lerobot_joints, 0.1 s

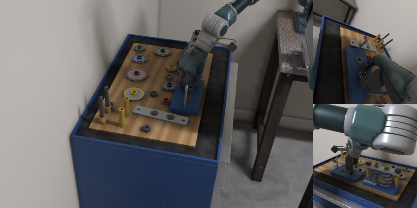R joints 65 70 -94 123 61 -35 9, 419 -148 44, 0 0 -100, 62 78 0, 24, tips 14 27 124, 24 67 126, 6 66 125, -10 43 56, -22 42 51. Torso joints 863. Base. Camera 334 950 831, 14 -77 -62, -98 -21 3
{"j1.pos": 64.8, "j2.pos": 70.2, "j3.pos": -93.6, "j4.pos": 123.0, "j5.pos": 61.4, "j6.pos": -35.4, "j7.pos": 8.7, "grip.pos": 25, "thumb_x.pos": 14.5, "thumb_y.pos": 27.0, "thumb_z.pos": 124.0, "index_x.pos": 23.9, "index_y.pos": 66.6, "index_z.pos": 125.6, "middle_x.pos": 6.1, "middle_y.pos": 66.0, "middle_z.pos": 124.6, "ring_x.pos": -10.0, "ring_y.pos": 43.2, "ring_z.pos": 55.6, "little_x.pos": -21.9, "little_y.pos": 42.0, "little_z.pos": 51.1, "t1.pos": 862.6, "forward.pos": 0.0, "left.pos": 0.0, "turn_left.pos": 0.0}

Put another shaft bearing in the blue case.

{"j1.pos": 64.9, "j2.pos": 70.2, "j3.pos": -93.5, "j4.pos": 123.1, "j5.pos": 61.4, "j6.pos": -35.5, "j7.pos": 8.8, "grip.pos": 28, "thumb_x.pos": 14.4, "thumb_y.pos": 25.7, "thumb_z.pos": 124.1, "index_x.pos": 23.9, "index_y.pos": 68.0, "index_z.pos": 125.7, "middle_x.pos": 6.1, "middle_y.pos": 67.4, "middle_z.pos": 124.7, "ring_x.pos": -10.1, "ring_y.pos": 43.5, "ring_z.pos": 55.4, "little_x.pos": -21.5, "little_y.pos": 42.0, "little_z.pos": 51.3, "t1.pos": 862.6, "forward.pos": 0.0, "left.pos": -0.1, "turn_left.pos": 0.0}
